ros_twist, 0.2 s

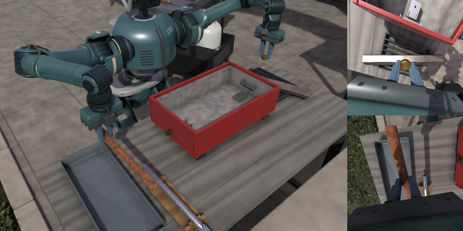R 416 -411 195, -13 0 -99, -7 100 1, 21. L 388 374 190, -1 0 -100, -99 -12 1, 24. Base. Camera 1074 -653 799, -62 47 -62, 62 79 -2

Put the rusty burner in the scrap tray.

right_twist: {linear: {x: -0.001, y: -0.113, z: 0.000}, angular: {x: 0.01, y: 0.04, z: -0.42}}
right_gripper: {position: 0.000}
left_twist: {linear: {x: 0.000, y: 0.000, z: 0.000}, angular: {x: 0.00, y: 0.00, z: 0.00}}
left_gripper: {position: 0.000}
cmd_vel: {linear: {x: 0.000, y: 0.000}, angular: {z: 0.00}}
